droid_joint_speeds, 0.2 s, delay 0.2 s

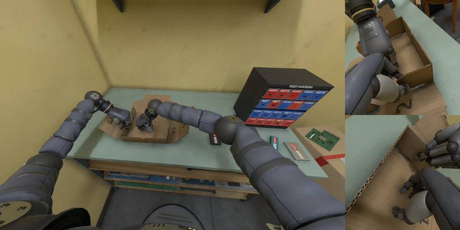R joints 73 -10 -91 59 78 -53 -28, 522 208 21, 19 -13 -97, -2 99 -13, 18, tips 15 23 124, 15 69 125, 6 43 74, -10 40 66, -21 39 59. L joints 35 45 -20 79 91 -97 -69, 498 317 47, -10 -8 -99, -9 99 -7, 0, tips 15 -40 123, 17 -51 125, 6 -46 63, -10 -42 56, -22 -42 51. Torso joints 709. Base. Head 7 46. Camera 127 7 572, 69 8 -72, 12 -99 0

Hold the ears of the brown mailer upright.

[0.02, 0.02, 0.01, 0.05, -0.01, -0.01, 0.03, 0.74, 0.000, 0.000, 0.000, 0.000, 0.005, 0.004, 0.000, 0.000, 0.000, 0.000, 0.000, 0.000, 0.000, 0.000, 0.000, 0.00, 0.01, 0.01, 0.04, 0.01, -0.01, 0.04, 1.00, -0.002, 0.043, 0.012, -0.005, -0.044, 0.014, 0.000, 0.000, 0.000, 0.000, 0.000, 0.000, 0.000, 0.000, 0.000, 0.001, 0.000, 0.000, 0.00, 0.00, 0.00]
